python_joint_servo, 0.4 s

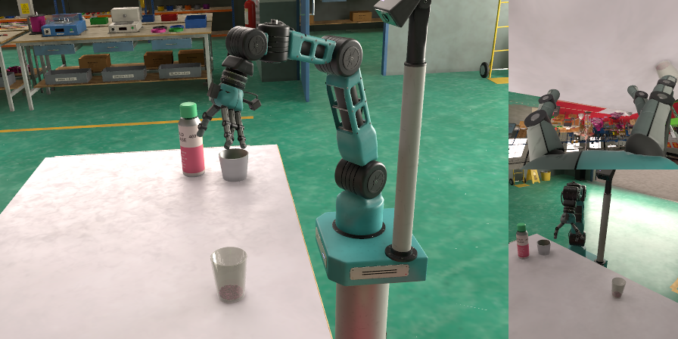R joints -34 11 72 0 70 -90, 439 285 202, 38 26 -89, -57 82 0, 96, tips 0 -56 122, 19 85 110, 0 55 123, -19 84 111. Camera 401 1484 623, -4 -92 -39, -100 6 -4
arm.servo_j([-0.598, 0.185, 1.265, 0.002, 1.213, -1.578])
arm.gripper.move(0.096)
arm.move_thumb(0.000, -0.056, 0.122)
arm.move_index(0.019, 0.085, 0.110)
arm.move_middle(0.000, 0.055, 0.123)
arm.move_ring(-0.019, 0.084, 0.111)

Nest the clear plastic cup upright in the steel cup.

arm.servo_j([-0.753, 0.276, 1.233, -0.013, 1.094, -1.570])
arm.move_thumb(0.000, -0.056, 0.121)
arm.move_index(0.019, 0.086, 0.109)
arm.move_ring(-0.019, 0.086, 0.108)
